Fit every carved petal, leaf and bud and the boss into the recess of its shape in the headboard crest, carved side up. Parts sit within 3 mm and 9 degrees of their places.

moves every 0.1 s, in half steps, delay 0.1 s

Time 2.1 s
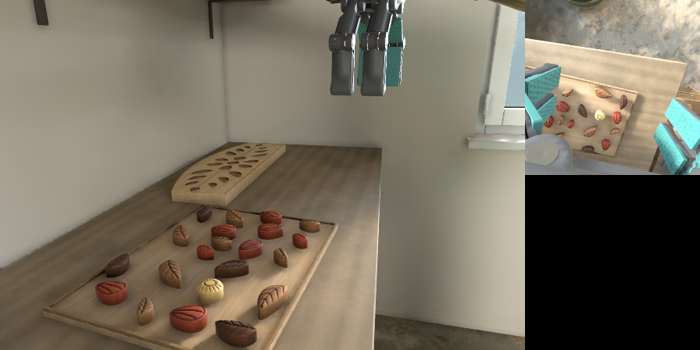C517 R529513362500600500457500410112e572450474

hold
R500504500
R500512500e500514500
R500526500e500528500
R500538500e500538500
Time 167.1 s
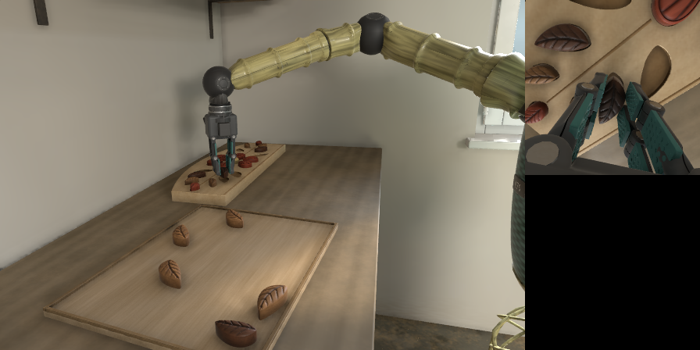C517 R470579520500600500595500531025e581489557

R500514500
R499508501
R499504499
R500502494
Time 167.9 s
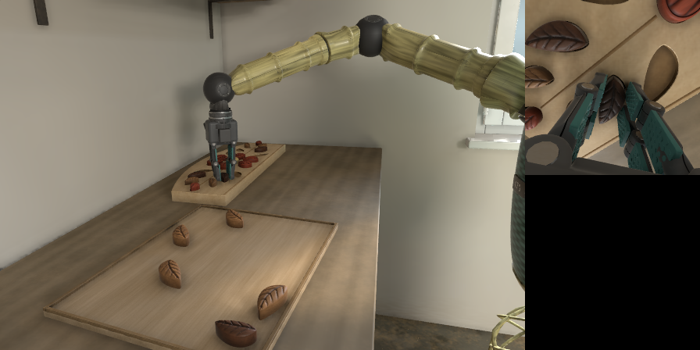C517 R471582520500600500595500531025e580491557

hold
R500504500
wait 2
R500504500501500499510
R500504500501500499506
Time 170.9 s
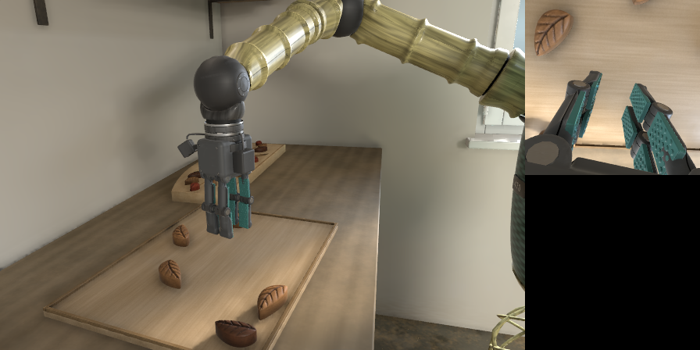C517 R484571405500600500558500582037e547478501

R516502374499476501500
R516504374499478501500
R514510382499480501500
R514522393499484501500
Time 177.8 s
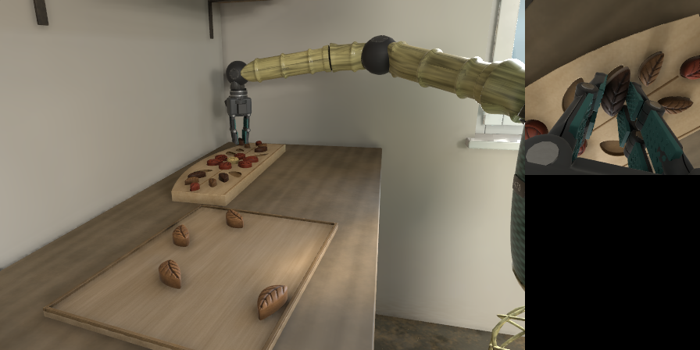C517 R478576609500600500595500531025e591504569

hold
hold
hold
R502508496
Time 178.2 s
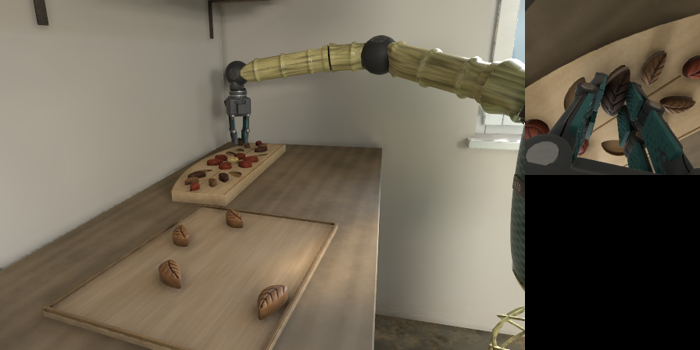C517 R478576609500600500595500531025e591504569

R502518493500498500500
R502522496
R500520500
R499512501
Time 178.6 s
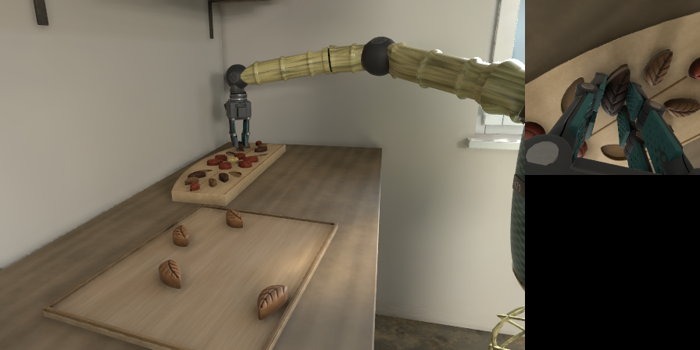C517 R478579608500600500595500532025e591505569

R499506501
R499502496
hold
R502502496
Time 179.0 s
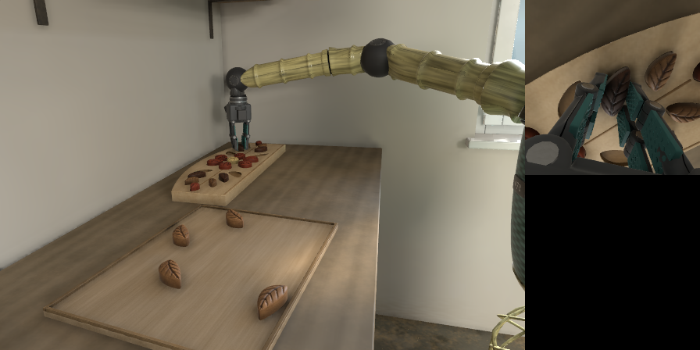C517 R478581608500600500595500531025e591506569

R504502499
R503502500
R499504499
R499504499
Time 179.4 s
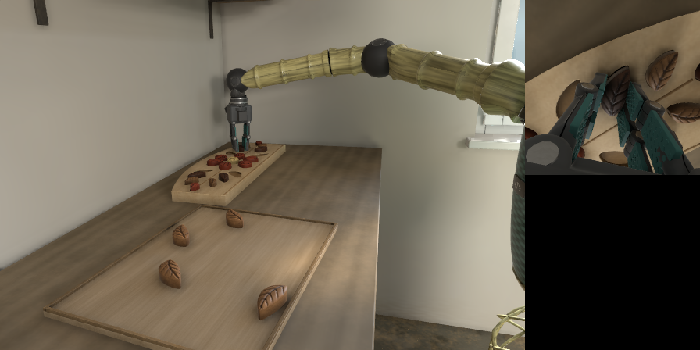C517 R478582608500600500595500532025e591506570

hold
hold
R500500500500500500510
R499500499500500500506
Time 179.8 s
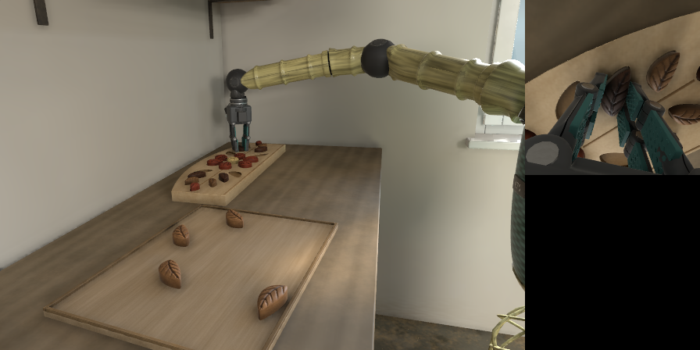C517 R478583608500600500595500532025e591507570

hold
R501500499
R501490499
R501474499
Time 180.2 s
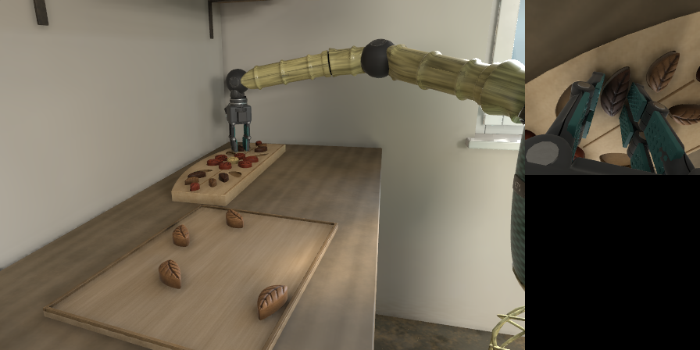C517 R478582608500600500595500532031e591507570

R501456480
R501446446
R502452410500498500512
R504472383e527470508
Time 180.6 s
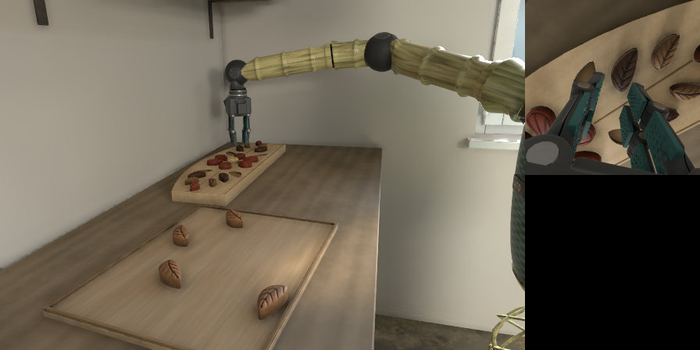C517 R478573600500600500595500532031e593502570

R506490370e520478506
R505498366499498499500
R505498363499496499500
R505498363
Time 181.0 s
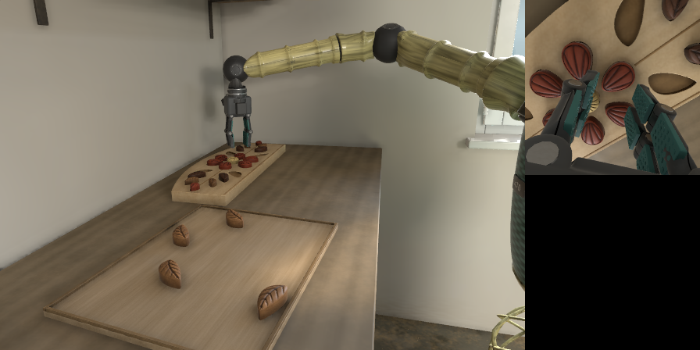C517 R479571572500600501594500533043e598495571

R505500363499498499500
R505502366499496499500
R505500366
R505498363499498499500
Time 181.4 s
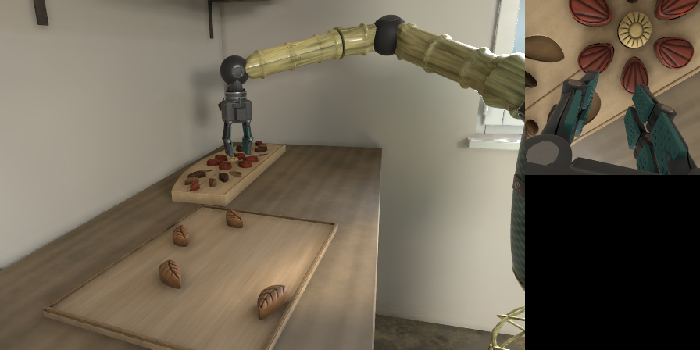C517 R480571542500600501593500536043e596490567

R505500366499496499500e468484472
R503500364e463488469
R505502366497498500500
R503500364497496500500
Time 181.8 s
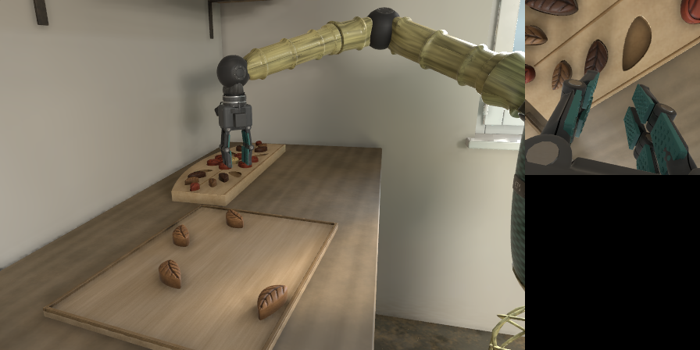C517 R481571512500600501593500537043e589485561

R503500364
R505500366500498500500
R506500367500496500500
R503502367e446490441
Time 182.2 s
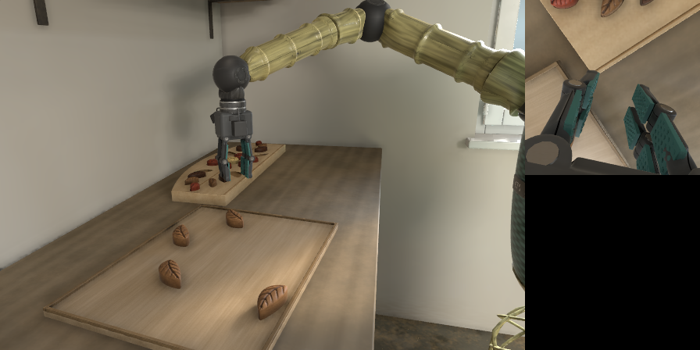C517 R482571483500600501592500540043e578480550

R503510373499498499500
R503524387499498499500
R502528412
R501526443
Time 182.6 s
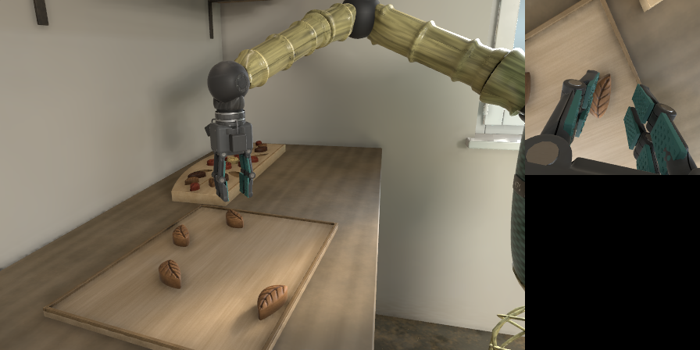C517 R482575456501600501591499541043e566478535

R502518470
R500508489
hold
hold
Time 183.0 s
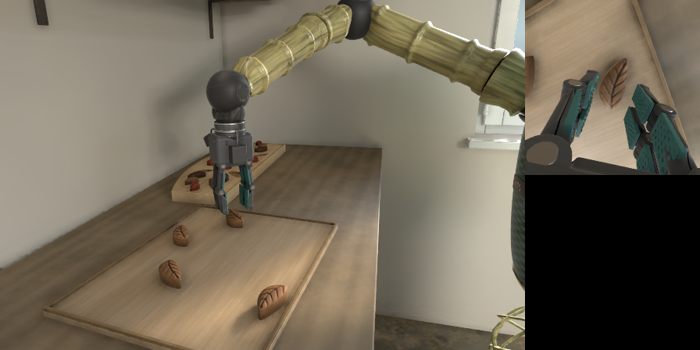C517 R483578450500600500591500541043e562479530

hold
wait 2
R503500503
hold
hold
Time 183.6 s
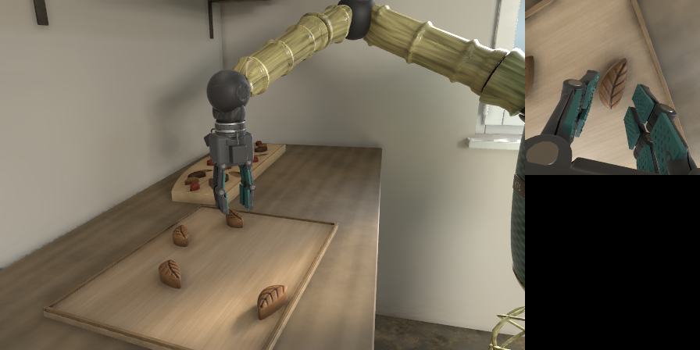C517 R483578450500600500591500541043e562479531

hold
R499512499500496500500
R496524498
R496528498500498500500
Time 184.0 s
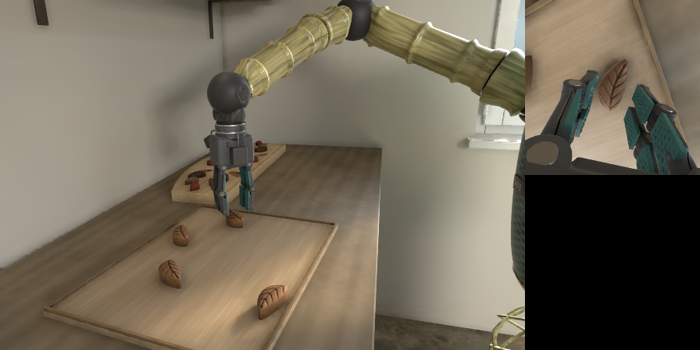C517 R483580450500600500590500543043e562480531

R499526499
R501518499
R501512499500500500481
hold
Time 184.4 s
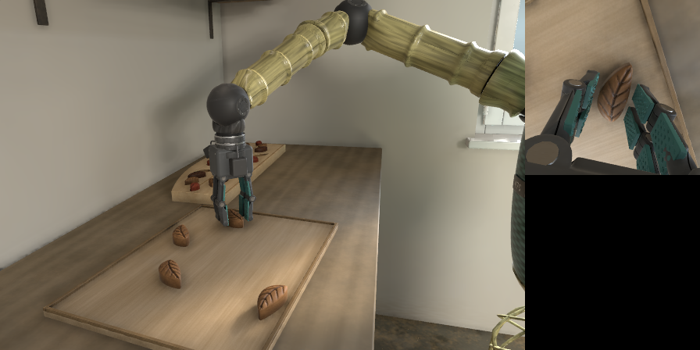C517 R482585450500600500590500543043e560482530

hold
hold
R500496500
R500480500
R500462506500500500490
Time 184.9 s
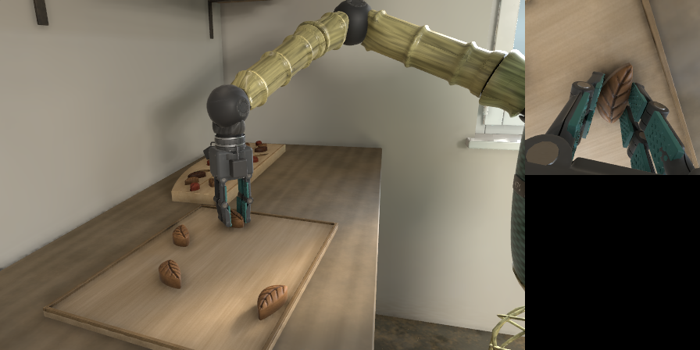C517 R482585450500600500590500543031e560483530

R498444530
R494438564
R492456599500500500500e548500559
R490480626
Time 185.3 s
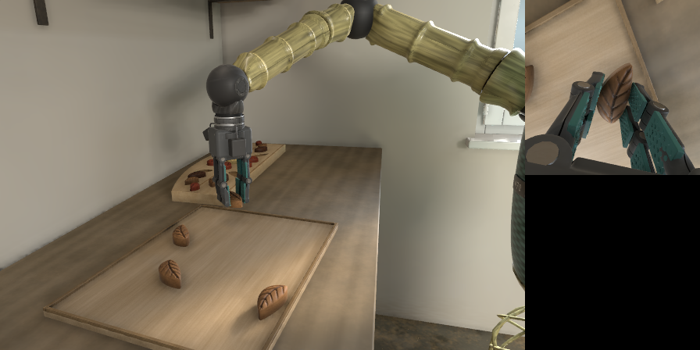C517 R482574457500600500590500543031e566478535

R488494636
R488498636
R488500633
R488500633501502501500
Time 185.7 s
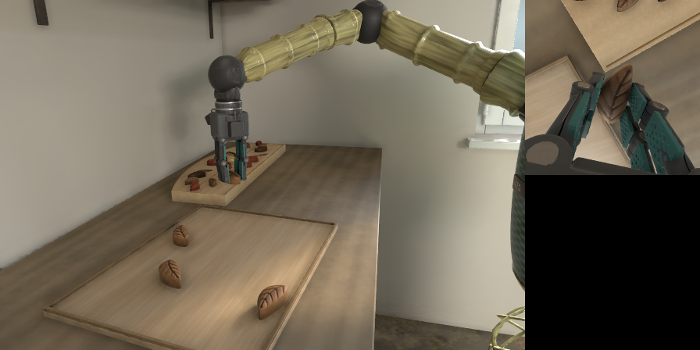C517 R479571486500600499590500543031e577482549

R490500634
R488498633
R487498634e532528536
R487500634
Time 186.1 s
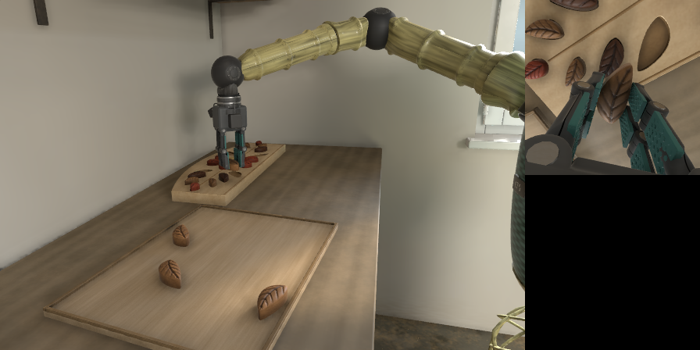C517 R477571516500600499590500543031e586486559

R488500636500502500500
R488500633
R488500633
R488498633
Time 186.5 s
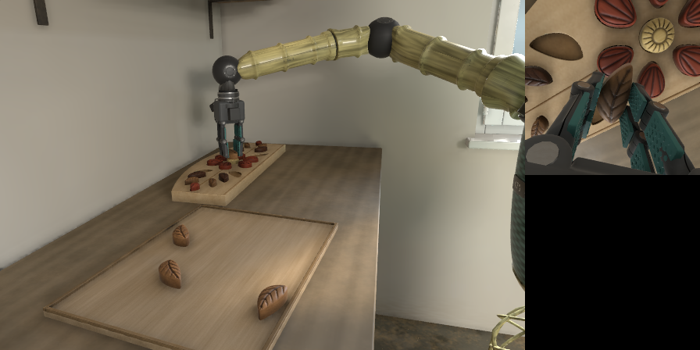C517 R474571547500600499591500542031e591492565

R488498633504502502500
R487502631
R487508623
R487516606
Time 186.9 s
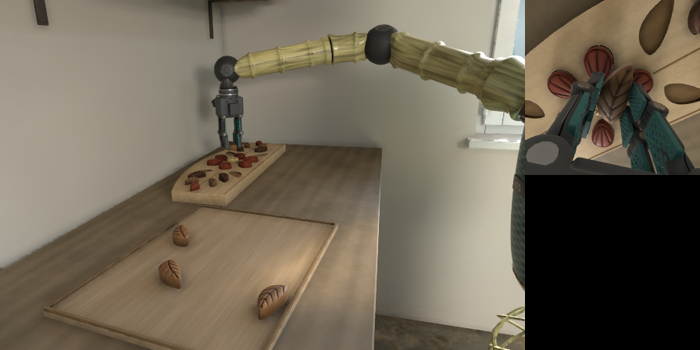C517 R472572577500600499591500541031e591497567

R490516576
R493514545
R497506520501500501500
hold
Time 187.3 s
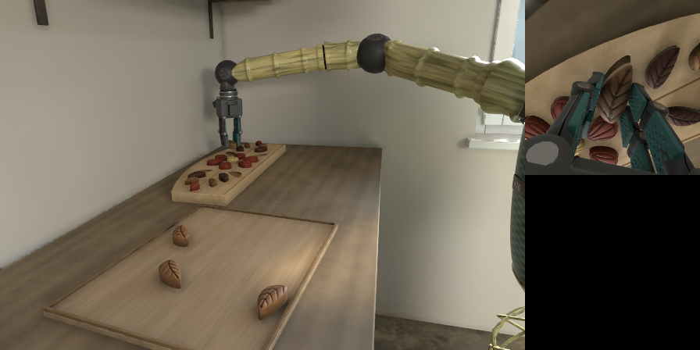C517 R471575596500600500591500541031e586503566

R499498499
hold
R499500496
R499510496
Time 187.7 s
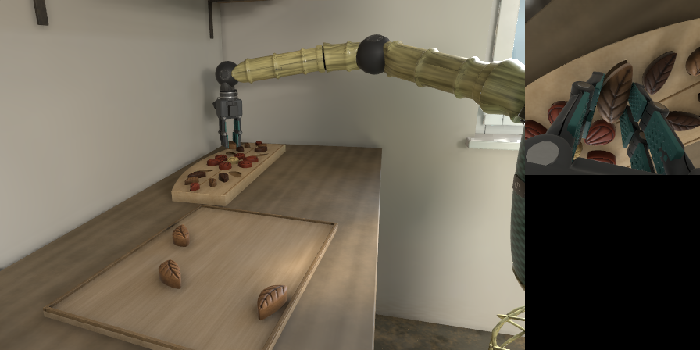C517 R470576596500600500591500541031e586504566

R500520497
R499524499
R500522500
R500514500
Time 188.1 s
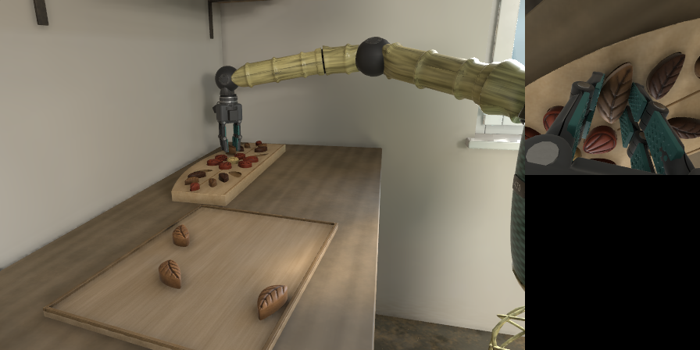C517 R470580596500600500591500541031e586505566

R500506500
R499502499
R499504496
R502504496
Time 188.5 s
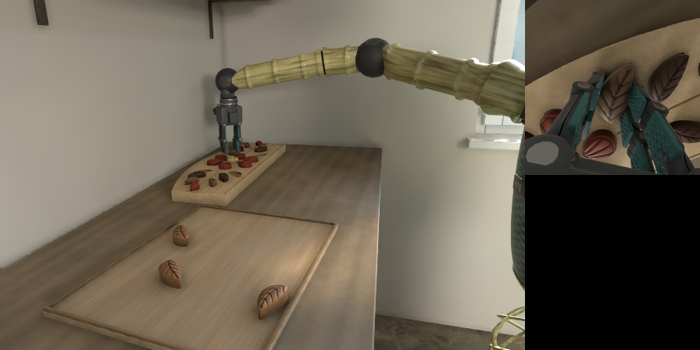C517 R470581596500600500591500541031e585506566

R504504499
R501502501
R497504500
hold
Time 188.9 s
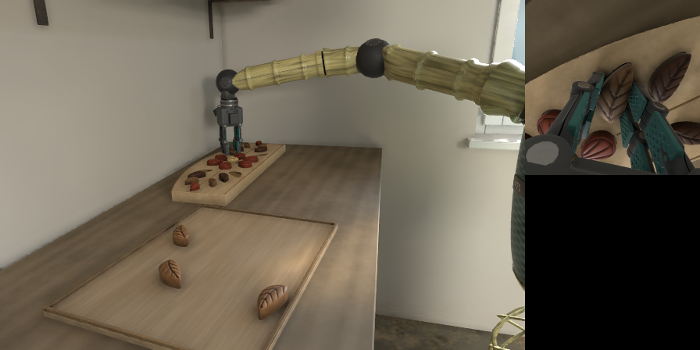C517 R471582596500600500591500541031e586506566

hold
hold
R499504499500500500510
R499504499500500500506
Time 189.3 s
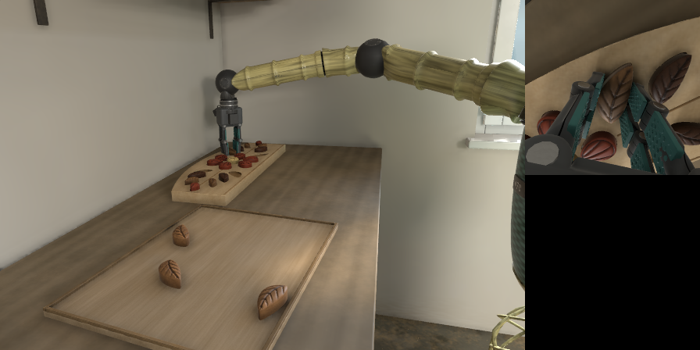C517 R470583596500600500591500541031e585507566

hold
hold
hold
hold
R501492499
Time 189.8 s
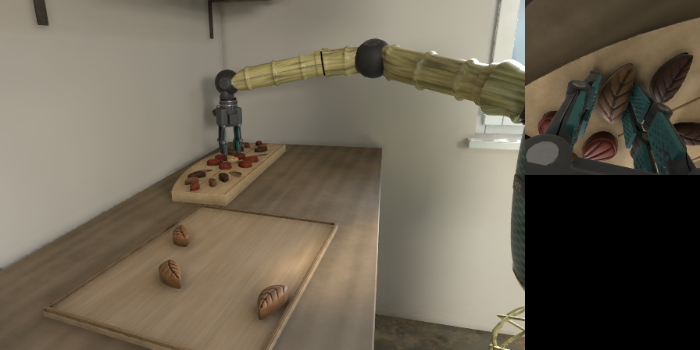C517 R470583596500600500591500541037e585507566

R501474499
R503456480
R508446445500496500500
R515454408500492500506
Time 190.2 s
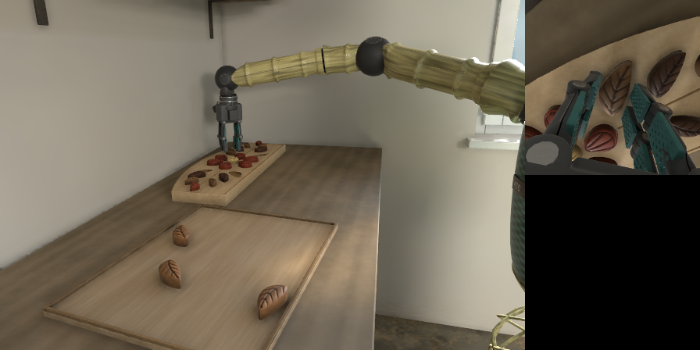C517 R470578594500600500591500541037e586504566

R517472382500486500500
R519490369500480500500
R520498365499474499500
R522498363499466499500e510488502
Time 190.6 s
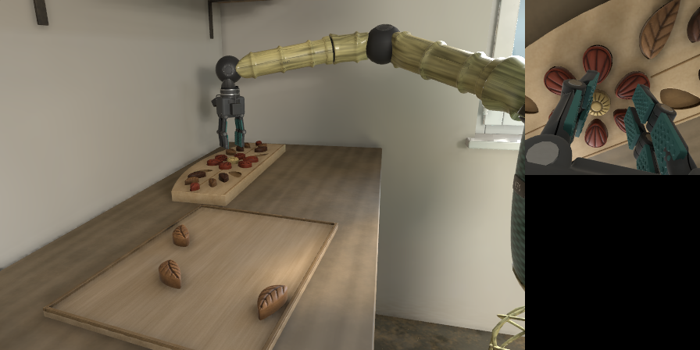C517 R474571571499600501587500550043e593496568

R520500362499460499500
R519500363499458499500
R519500360499456499500
R520498362499456499500
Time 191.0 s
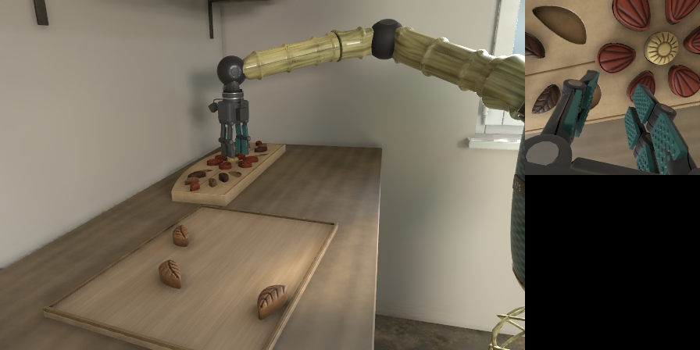C517 R478571541500600501569500572043e594492567

R519500363499456499500
R519502363499456499500
R519502363499456499500
R520500362497456500500e460498469
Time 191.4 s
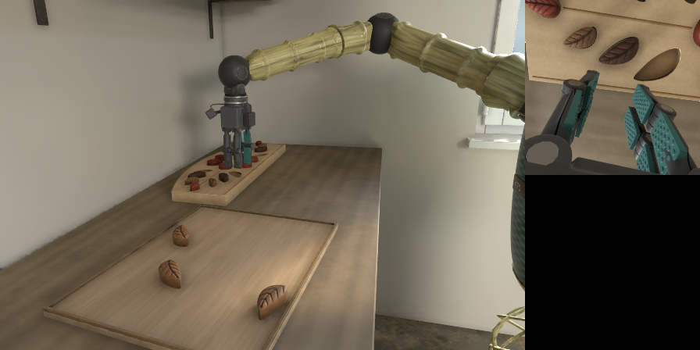C517 R482571511500600501541499591043e588488562

R520500362497458500500
R520502365499458499500
R519500363500456500500
R520500362500456500500
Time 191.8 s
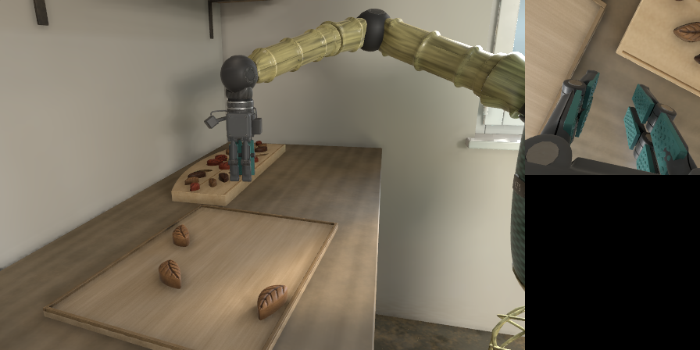C517 R487571481500600500510500600043e579486553

R519500363499456499500
R519502366499458499500e444502438
R519502366497458500500
R519500366497456500500
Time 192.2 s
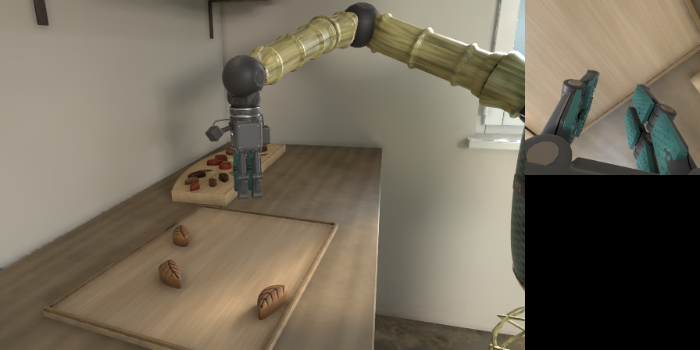C517 R491571450500600501476499597043e566484539

R520498365500456500500
R520500365500458500500
R519502366499458499500
R519502366497460500500
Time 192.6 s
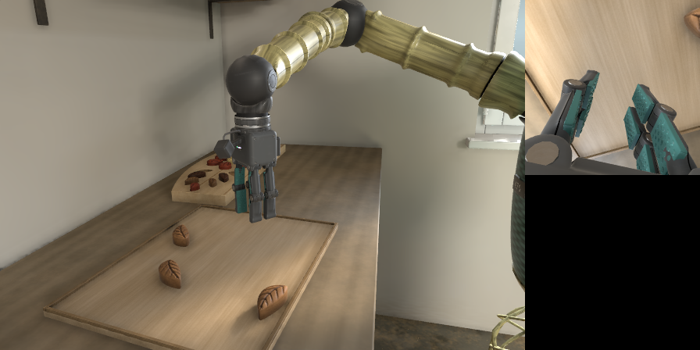C517 R495571420500600501446499584043e554484521

R519504366499464501500e453514404
R519508375499470501500
R517522387500476500500
R512528411500484500500
